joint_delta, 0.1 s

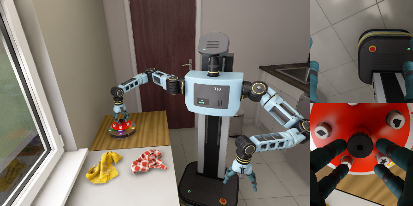R joints 86 131 -94 110 90 -82 -166, 184 -596 814, 0 0 -100, -82 58 0, 33, tips 18 -25 131, 19 25 131, -19 25 131, -19 -25 131. L joints 42 53 -61 118 -119 92 -33, 390 197 718, 0 0 -100, 0 -100 0, 112, tips 19 66 131, 19 -66 131, -19 -66 131, -19 66 131. Torso joints 581. Base. Camera 1167 157 1493, -82 -40 -42, -41 91 -8

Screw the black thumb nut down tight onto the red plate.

R500499499499500501509477t500512500i500487500m500487500r500512500 B500500500
